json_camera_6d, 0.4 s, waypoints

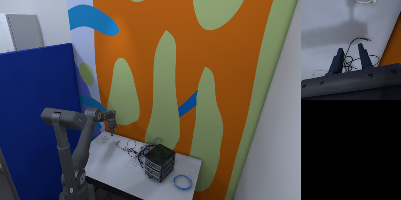R -371 333 1842, -4 91 42, 7 -41 91, 36. Camera 1227, 4 -91 -42
{"arm": {"position": [-0.371, 0.333, 1.842], "rotation": [-0.997, -0.062, 0.046, 0.067, -0.415, 0.907], "gripper": 0.036}}

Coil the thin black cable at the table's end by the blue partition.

{"arm": {"position": [-0.336, 0.353, 1.841], "rotation": [-0.716, -0.317, 0.622, 0.697, -0.275, 0.662], "gripper": 0.036}}
